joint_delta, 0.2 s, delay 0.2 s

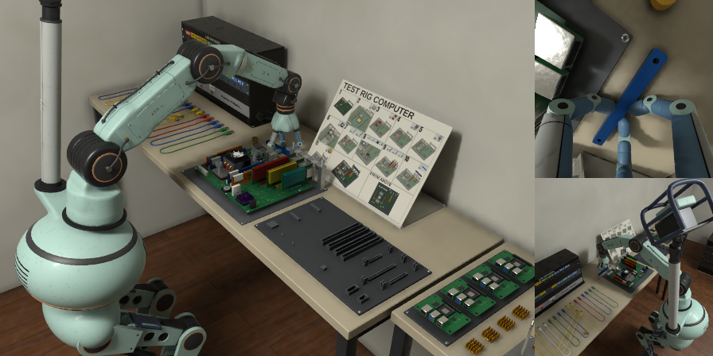R joints -4 43 65 -1 61 1, 606 42 -7, 0 0 -100, 100 7 0, 19, tips 0 -22 132, 15 9 131, -12 8 132. Torso joints 156. Base. Camera -409 -1246 891, 50 69 -52, 81 -59 0

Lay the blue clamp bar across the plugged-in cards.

R501497501500502499483t500505498i496497498m503497497 B500500500
